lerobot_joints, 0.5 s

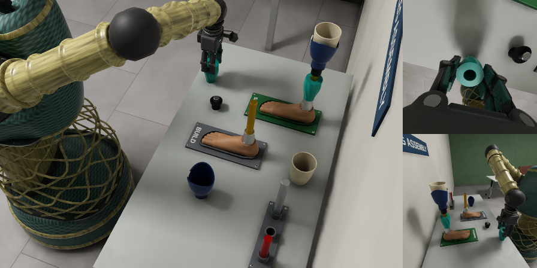R joints 124 1 59 100 -56 -60 -90, 616 213 86, 0 0 -100, -18 -98 0, 50. Torso joints 441. Base. Camera 809 -921 1192, -12 59 -80, 98 20 0
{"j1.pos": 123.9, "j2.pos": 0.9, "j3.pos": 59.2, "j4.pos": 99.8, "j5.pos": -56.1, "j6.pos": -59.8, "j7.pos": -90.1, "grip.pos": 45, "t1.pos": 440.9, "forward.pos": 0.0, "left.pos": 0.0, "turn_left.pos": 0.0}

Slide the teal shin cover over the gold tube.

{"j1.pos": 127.2, "j2.pos": 6.2, "j3.pos": 61.8, "j4.pos": 99.1, "j5.pos": -53.3, "j6.pos": -66.1, "j7.pos": -94.7, "grip.pos": 36, "t1.pos": 440.5, "forward.pos": -0.1, "left.pos": 0.0, "turn_left.pos": 0.0}
